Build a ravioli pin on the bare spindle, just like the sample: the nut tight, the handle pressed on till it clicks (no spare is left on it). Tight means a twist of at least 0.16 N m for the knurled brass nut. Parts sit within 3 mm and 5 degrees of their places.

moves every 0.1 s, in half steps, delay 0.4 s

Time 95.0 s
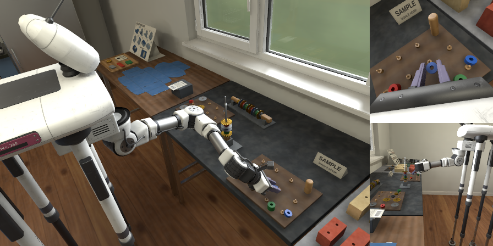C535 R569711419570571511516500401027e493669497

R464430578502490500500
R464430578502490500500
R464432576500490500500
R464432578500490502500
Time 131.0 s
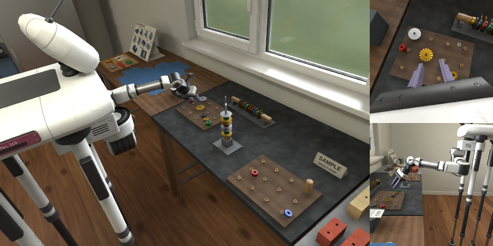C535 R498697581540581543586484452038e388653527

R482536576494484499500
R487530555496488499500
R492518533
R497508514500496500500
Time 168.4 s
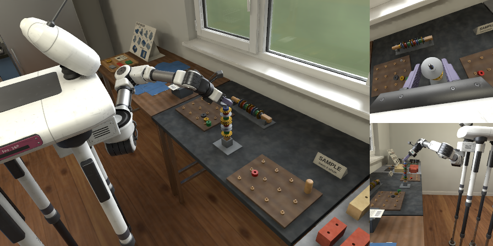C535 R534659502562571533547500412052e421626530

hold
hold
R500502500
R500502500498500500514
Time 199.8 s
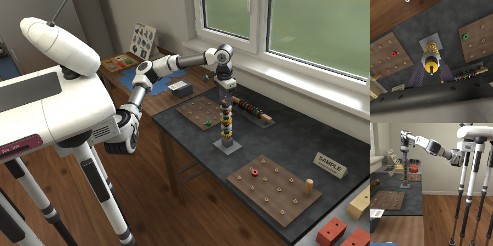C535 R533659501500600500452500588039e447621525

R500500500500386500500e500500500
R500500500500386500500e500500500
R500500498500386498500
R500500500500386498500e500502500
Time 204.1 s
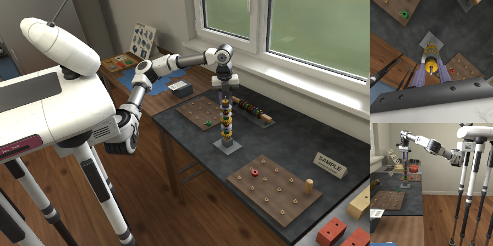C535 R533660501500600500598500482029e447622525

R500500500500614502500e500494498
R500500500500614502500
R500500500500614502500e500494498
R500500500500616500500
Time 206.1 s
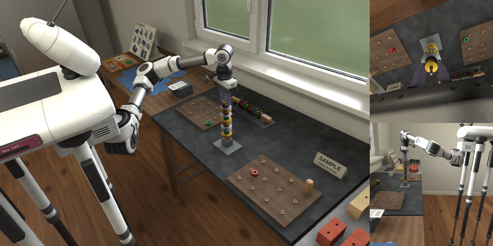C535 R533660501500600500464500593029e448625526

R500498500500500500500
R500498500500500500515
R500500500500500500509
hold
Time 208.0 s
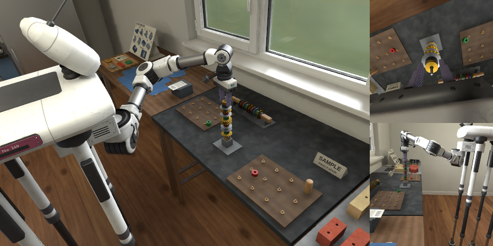C535 R532660501500600500444500583038e447622526

R500500500502386499500
R500500500500386498500e498500500
R500498500500386500500e500504502
R500500500500386500500e503508503
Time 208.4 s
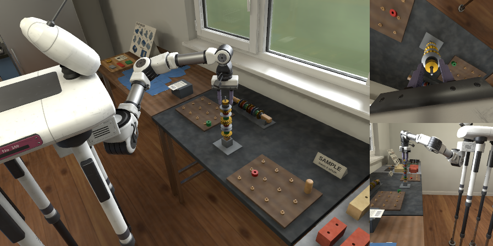C535 R533660501500600500401500515038e446616524

R500500500500386500500e500502502
R500500500500386498500e496496499
R500500500500386498500e500500500
R498500500500386500500
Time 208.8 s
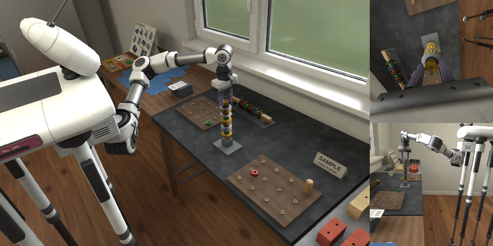C535 R533660501500600500422500437038e445615523

R500500500500386500500e502502500
R500500500500384500500e502502500
R500500498500386500500e503510503
R500500500502386500500e500498498
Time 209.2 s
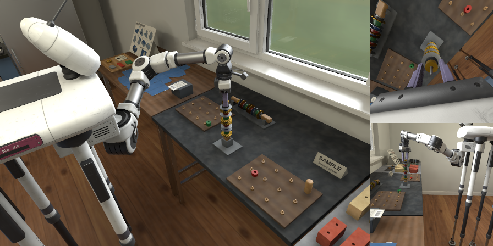C535 R533660501500600500494500400038e445615523

R500500500502386500500e500500500
R500500500500386500500e500498500
R500500500500386498500e501506502
R500500500500386500500e500504502
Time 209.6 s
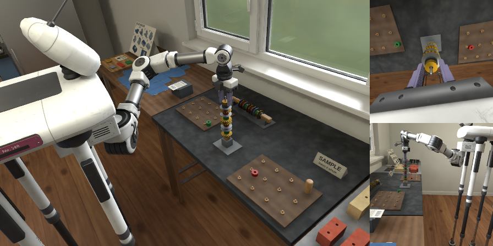C535 R533660501500600500570500428038e445615523

R500500500500386500500
R500500500500384500500
R500500500502392500500e499492496
R500500500500432500500
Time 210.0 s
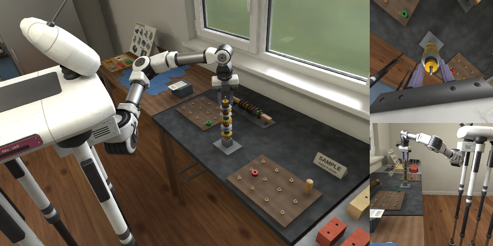C535 R533660501500600500600500503038e445616523

R502502500500474500500
Re501504502
R498498500500500500485
hold
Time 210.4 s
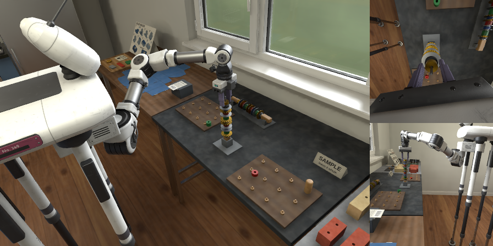C535 R533660501500600500566500575038e445612522

R500500500
hold
hold
hold
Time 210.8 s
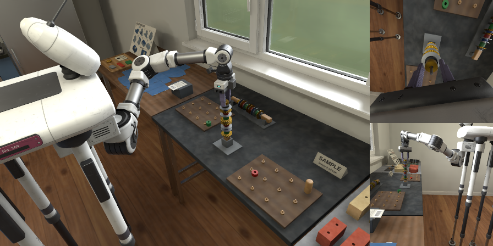C535 R533660501500600500557500582038e445614523

hold
R500500500500500500494
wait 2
R500500500500548500500
R500500500500594500500
R500500500500612500500
R500500500500614500500
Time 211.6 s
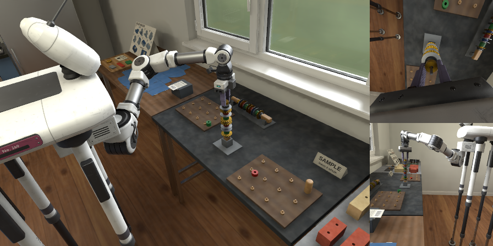C535 R533660501500600500557500582028e445614523

R500500500500614500500e512538511
R500500500500614500500
R500500500500614500500
R500500498500616502500e500500500
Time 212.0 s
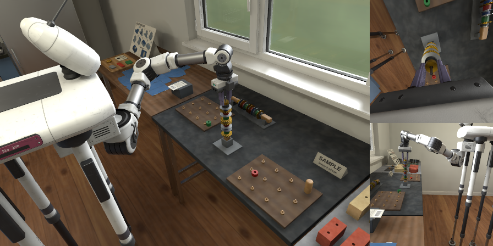C535 R533660501500600500591500542028e446618524

R500500500500616502500
R500500500500614500500e498496500
R500500500500614500500e498496500
R500500500500614500500
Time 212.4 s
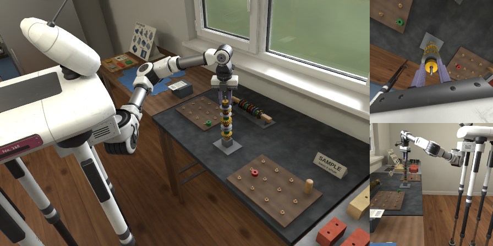C535 R533660501500600500592500461028e448625526

R500500500500614500500e500496498
R500500500500614502500
R500500500500616502500e502502500
R502500500500616500500e498496500
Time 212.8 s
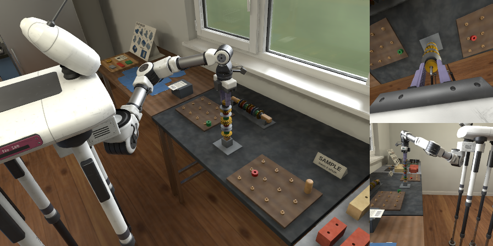C535 R533660501500600500533500406028e448624526

R500500500500614500500
R500500500500614502500e500496498
R500500500500616502500e499492498
R500500500500614502500
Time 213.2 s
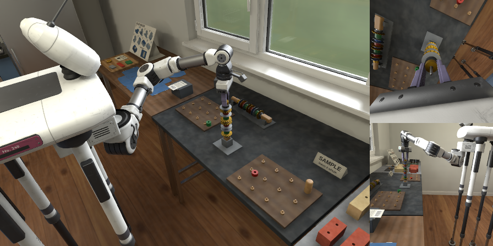C535 R533660501500600500453500412028e448625526

R500500500500614502500e498498500
R500500500500614502500
R500500500500616500500e502502500
R500500500500616500500e500494498
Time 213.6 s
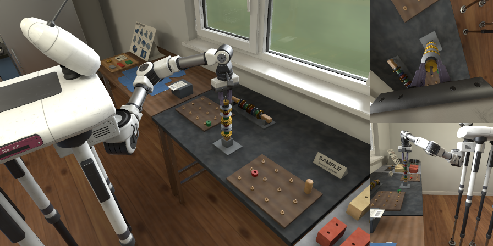C535 R533660501500600501403500476028e448624526

R500500500500614502500
R500500500500614502500
R500500500500614500500e507520504
R500500500500608500500e496494499
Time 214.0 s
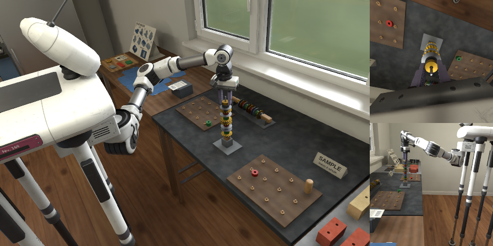C535 R533660501500600500417500556028e448625526

R500500500500568500500
R500500500500526500500e497488497
hold
hold
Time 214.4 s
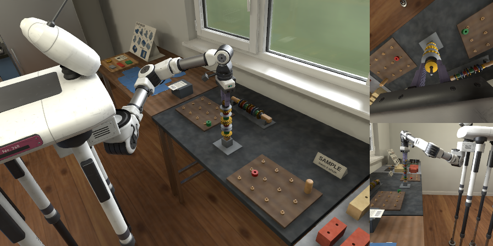C535 R533660501500600500485500599028e449627527

R500500500500500500515
R500500500500500500510
hold
hold
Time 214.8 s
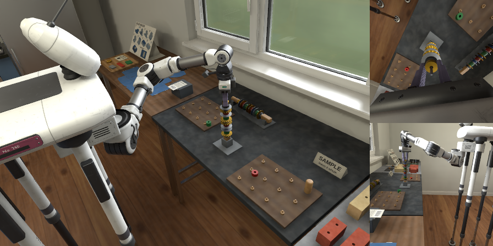C535 R533660501500600500515500599028e448625526

hold
hold
R500500500500492500500
R500500500500454500500
R500500500500412500500
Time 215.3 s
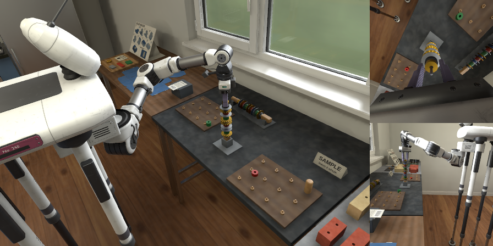C535 R533660501500600500515500599038e448625526

R500500500500390500500
R500500500500386500500
R500500500500386500500
R500500500500386500500
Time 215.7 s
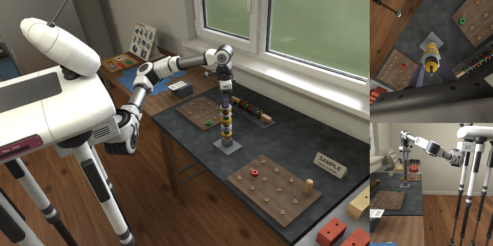C535 R533660501500600500493500600038e448624526

R500500500500386498500e495484495
R500500500500386498500
R500500500500386500500e500498500
R500498500500384500500e502502500
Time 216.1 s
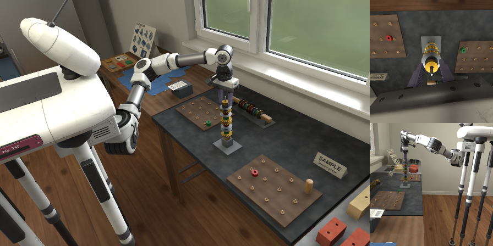C535 R533660501500600500422500563038e446618524

R500500498500384500500e500498500
R500500500500386500500e500500500
R500500500500386500500e500500500
R500500500500386500500e501506502
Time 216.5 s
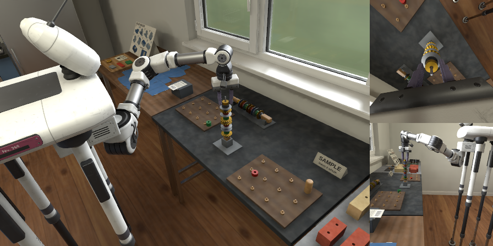C535 R533660501500600500401500485038e445615523

R500500500502386500500
R500500500502386500500e500504502
R498500500500386498500
R500500500500386498500e499510504
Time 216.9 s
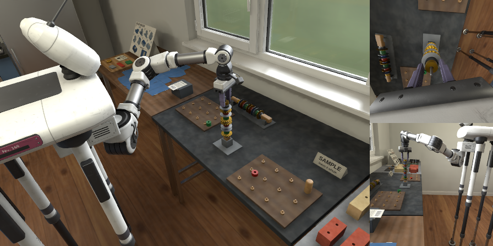C535 R533660501500600500445500416038e445615523

R500500500500384500500e500502500
R500500498500386500500e502504500
R500500500502386500500e500498500
R500500500500386500500e500494498
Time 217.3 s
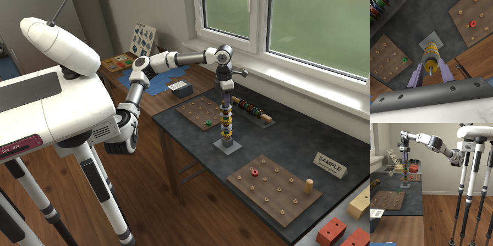C535 R533660501500600500525500403038e445615523

R500500500500384500500e500500500
R500500500500384500500e500502500
R500500500500386500500e501506502
R500500500502386500500
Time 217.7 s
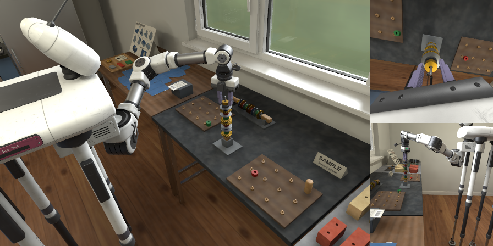C535 R533660501500600500588500453038e445616523

R500500500502386500500e496478491
R500500500500394500500
R500500500500432500500
R500500500500474500500
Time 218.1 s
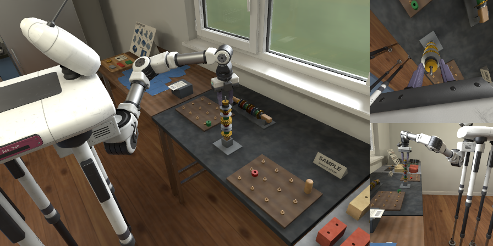C535 R533660501500600500594500534038e445616523

hold
R500500500500500500485
hold
hold
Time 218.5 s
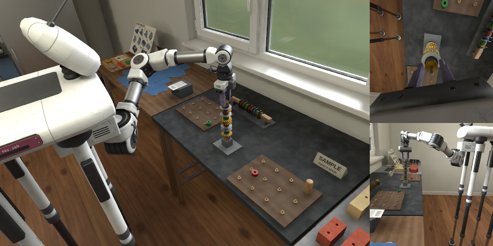C535 R533660501500600500557500582038e444611521

hold
hold
hold
hold
R500500500500500500493
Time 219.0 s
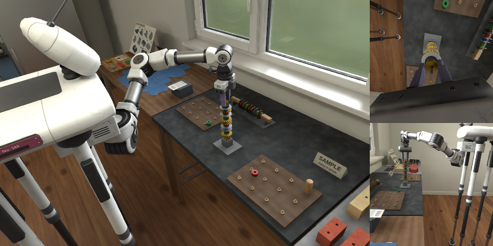C535 R533660501500600500557500582029e444611521

R500500500500500500504
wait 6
R500500500500546500500
R500500500500592500500
R500500500500614500500
R500500500500614500500
R500500500500614500500
R500500500500614500500e509538512
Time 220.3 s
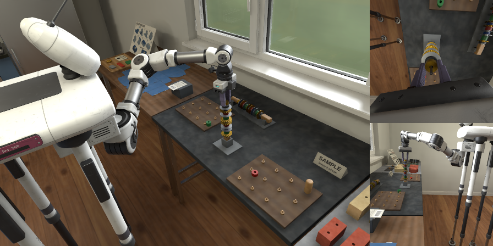C535 R533660501500600500574500568029e445612522

R500500500500614500500
R500500500500614502500
R500500500500614502500e505512503
R500500500500614500500e500500500
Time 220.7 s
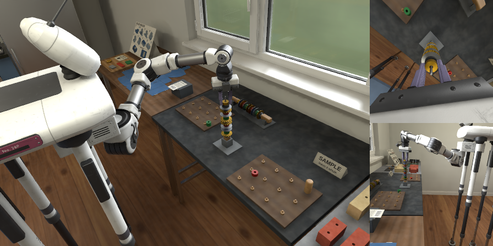C535 R533660501500600500600500492029e446618524

R500500500500614500500
R500500500500614502500e500496498
R502500500500614502500
R500500500500616500500e502502500
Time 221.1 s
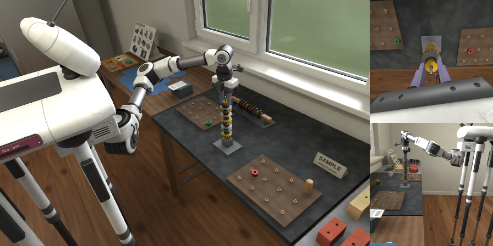C535 R533660501500600500561500421029e448624526

R500500500500616500500e496494499
R500500500500614502500
R500500500500614502500e498498500
R500500500500614500500e498496500
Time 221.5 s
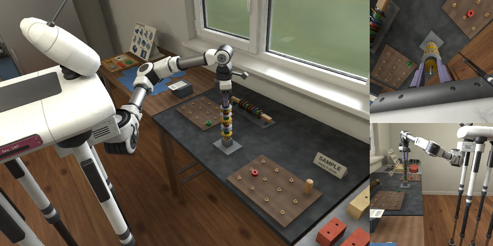C535 R533660501500600500483500401029e448624526

R500500500498614500500
R500500500500614502500e502504500
R500500500500614502500e500494498
R500500498500614500500
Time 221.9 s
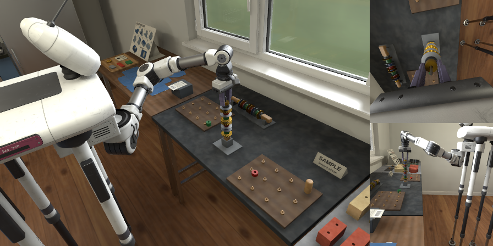C535 R533660501500600501416500446029e448624526

R500500500500616502500e498498500
R500500500500616502500e500496498
R500500500500614502500e500500500
R500500500500614500500e500494498
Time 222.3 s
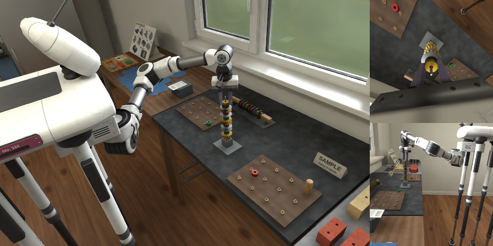C535 R533660501500600500403500526029e448624526

R500500500500614500500
R498500500500606500500
R500500500500568500500
R500500500500528502500
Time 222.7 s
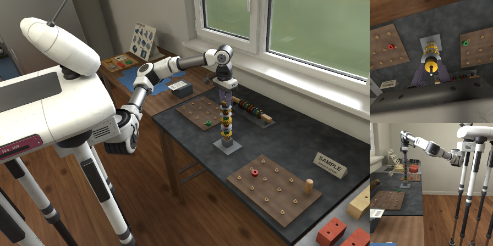C535 R533660501500600500454500589029e448625526

hold
R500500500500500500500
R500500500500498500514
R500500500500498500509
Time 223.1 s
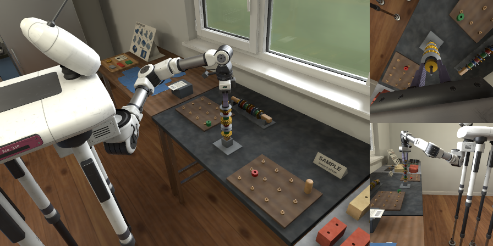C535 R533660501500600500514500599029e449627527

hold
hold
hold
hold
R500500500500494500500
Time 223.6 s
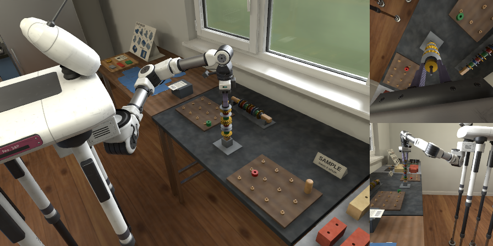C535 R533660501500600500514500599029e449627527

R500500500500454500500
R500500500500412500500
R498500500500390500500e487466493
R500500500502386500500
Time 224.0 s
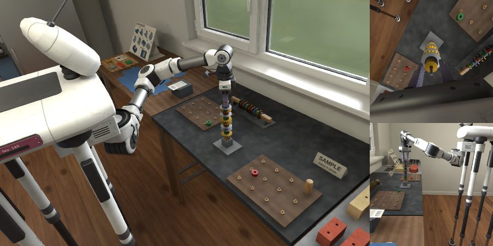C535 R533660501500600500514500599038e449627527

R500500500502386500500
R500500500500386498500
R500500500500386498500
R500498500500386500500e497488495
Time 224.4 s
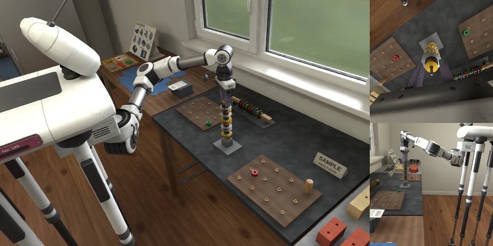C535 R533660501500600500462500593038e448623526

R500500500500386500500
R500500500500386500500e498500500
R498500500500384498500e498502501
R500500500500384498500e498498500
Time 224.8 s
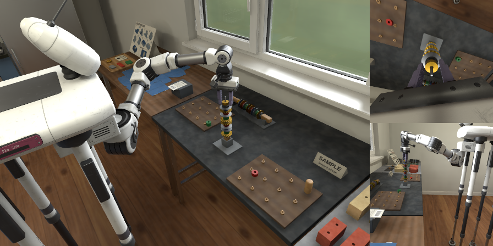C535 R533660501500600501406500535038e446616524

R500500500500386500500e500500500
R500500500500386500500e502502500
R500500500500386500500e503508503
R500500500500386500500
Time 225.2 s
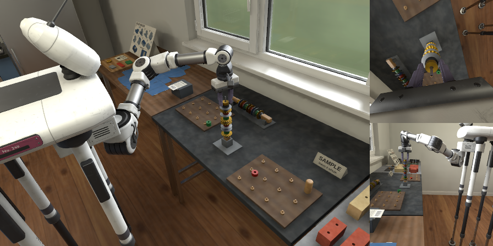C535 R533660501500600500411500454038e445616523

R500500500500386498500e500502502
R500500500502386499500e500498500
R500500500500386500500e502502500
R500500500500384500500e500498498
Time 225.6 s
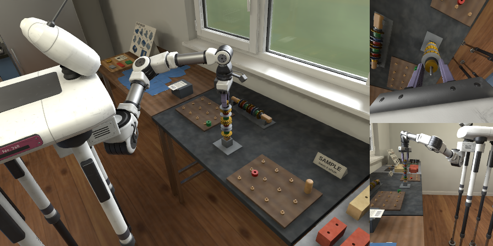C535 R533660501500600500475500403038e445616523

R500500500500384500500e501506502
R500500500500386500500e502502500
R500500500500386500500e500496498
R500500500502386500500e500500500
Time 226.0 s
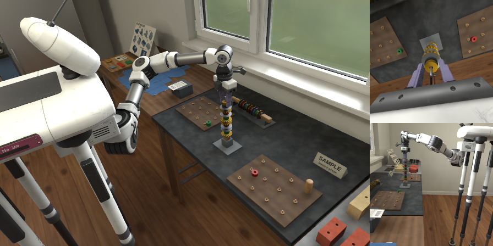C535 R533660501500600500554500416038e445615523

R500500500502386500500
R500500500500386500500e500502500
R500500500500386500500e498500500
R500500500500392500500
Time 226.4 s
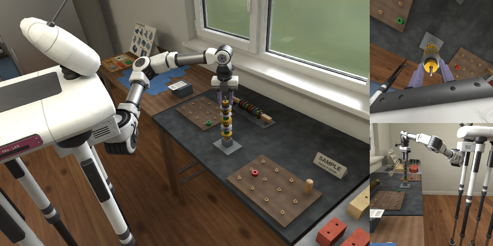C535 R533660501500600500599500484038e445615523

R500500500500430500500
hold
hold
R500500500500500500481
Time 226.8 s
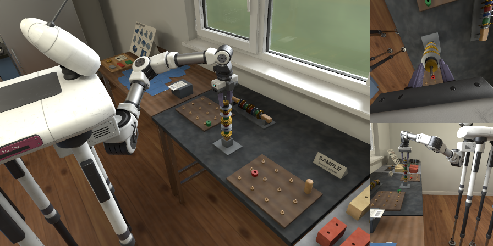C535 R533660501500600500579500562038e445615523

hold
hold
hold
hold
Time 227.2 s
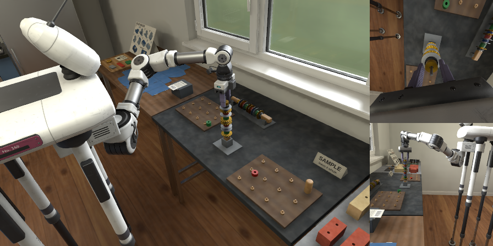C535 R533660501500600500556500583038e445612522

hold
hold
hold
R500500500500544500500
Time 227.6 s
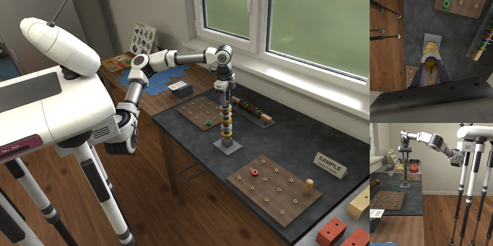C535 R533660501500600500556500583029e445612522

R500500500500586500500e507532514
R500500500500604500500
R500500500500606500500
R500500500500606500500
R500500500500606500500
R500500500500606500500
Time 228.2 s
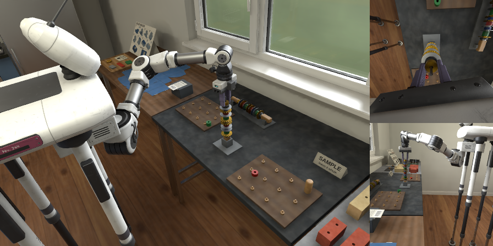C535 R533660501500600500578500563029e445615523

R500500500500606500500
R500500500500606500500e504508501
R500500500500606500500
R500500500500606502500e506510501
